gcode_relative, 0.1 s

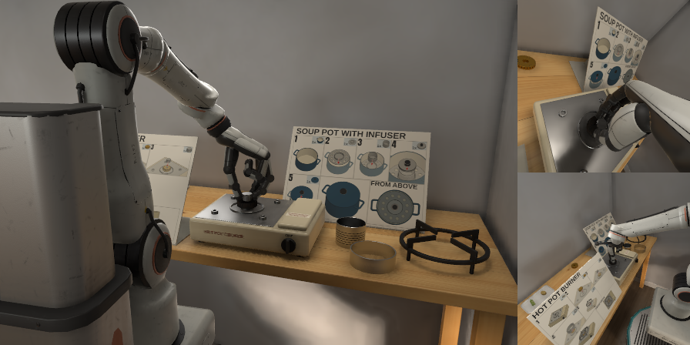R 503 -96 118, -2 1 -100, 52 -85 -1, 21, tips 21 44 177, 34 86 178, 9 87 177, -14 61 80, -31 59 72. Base. Camera -534 -368 451, 94 22 -25, 22 -97 0

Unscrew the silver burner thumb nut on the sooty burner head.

G91 G1 X0.0 Y0.0 Z0.0 A-0.3 B0.0 C-1.3 S23.3
M100 (index) -0.2 1.5 0.0
M100 (middle) 0.0 1.2 -0.1
